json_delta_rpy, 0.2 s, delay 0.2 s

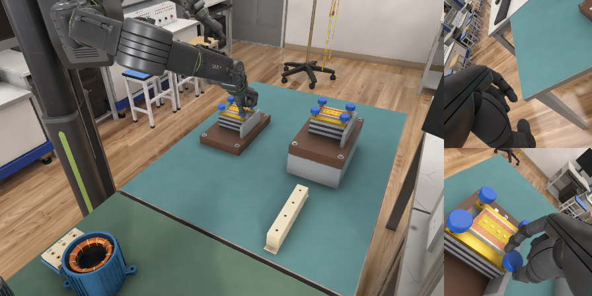R 498 -182 109, -1 1 -100, 65 76 0, 2, tips 0 30 104, 25 51 105, 6 37 59, -8 34 54, -18 32 49. L 453 289 181, 0 0 -100, -93 38 0, 16, tips 14 -20 90, 14 -59 92, 5 -36 62, -8 -34 55, -18 -33 50. Base. Camera 354 -1074 617, 7 81 -58, 99 -11 -3

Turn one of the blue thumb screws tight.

{"right": {"position": {"x": 0.0, "y": 0.0, "z": -0.4}, "grip": 0.00, "thumb": {"thumb_x": 0.9, "thumb_y": 0.7, "thumb_z": -1.0}}, "left": {"grip": 0.19}}
